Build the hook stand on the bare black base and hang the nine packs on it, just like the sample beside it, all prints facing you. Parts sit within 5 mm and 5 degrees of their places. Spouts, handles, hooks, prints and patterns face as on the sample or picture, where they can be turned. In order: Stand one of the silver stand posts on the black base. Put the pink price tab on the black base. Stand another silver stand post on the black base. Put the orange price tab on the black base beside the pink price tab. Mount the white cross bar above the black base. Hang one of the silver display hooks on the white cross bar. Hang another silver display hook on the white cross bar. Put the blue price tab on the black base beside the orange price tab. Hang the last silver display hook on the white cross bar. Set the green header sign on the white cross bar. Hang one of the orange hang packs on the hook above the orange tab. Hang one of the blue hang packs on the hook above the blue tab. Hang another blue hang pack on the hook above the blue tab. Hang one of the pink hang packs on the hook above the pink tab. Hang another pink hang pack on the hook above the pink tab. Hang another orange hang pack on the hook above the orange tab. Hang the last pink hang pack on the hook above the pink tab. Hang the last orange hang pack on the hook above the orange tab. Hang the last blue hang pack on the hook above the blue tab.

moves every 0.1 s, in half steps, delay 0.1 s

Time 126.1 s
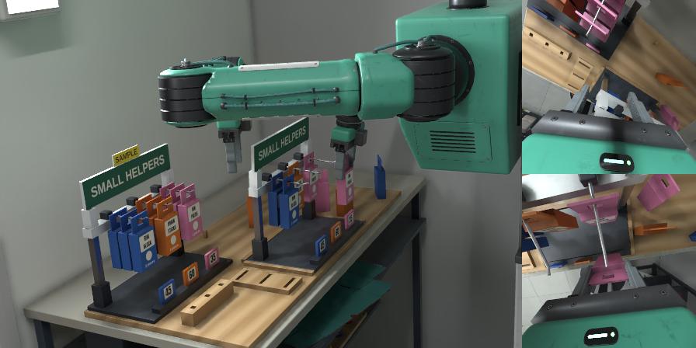C517 R541638681486599507546501589055e600591754 L475620649500600500511500599072e464558557

R489498506 L503498499
R474498515502500501500
R465500520
R463502519
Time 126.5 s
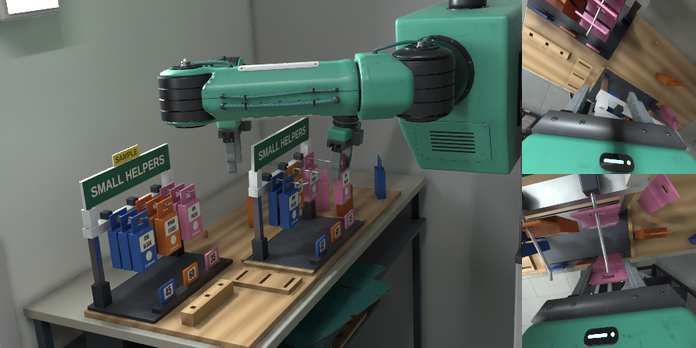C517 R537638683486599508546500589055e599591754 L475620649500600500511500599072e464558557

R459500519
R458498521
R466498518
R477502512
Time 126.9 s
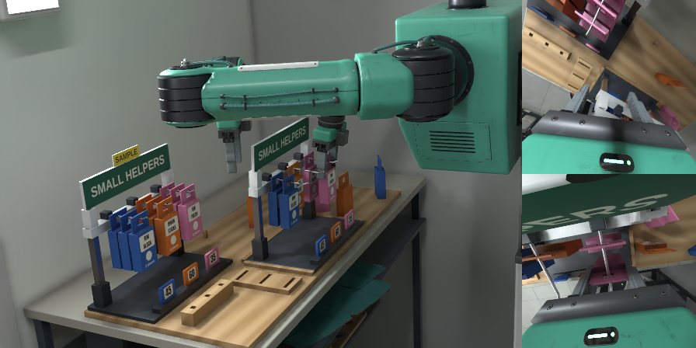C517 R529639687486599508546500589055e597590754 L475620649500600500511500599072e464558557

R489502506
hold
hold
hold
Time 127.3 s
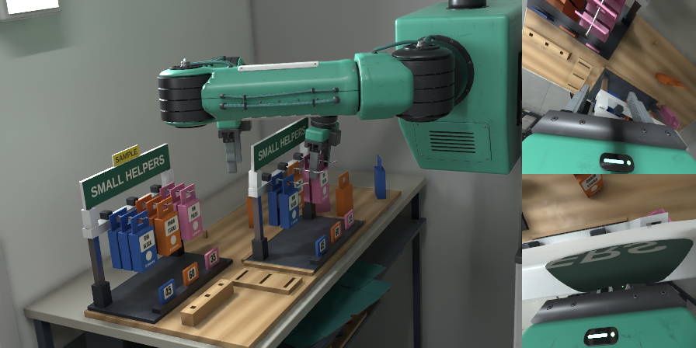C517 R525639689486599508546500589055e596590754 L475620649500600500511500599072e464558557

hold
hold
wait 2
R503500499500500500517
hold
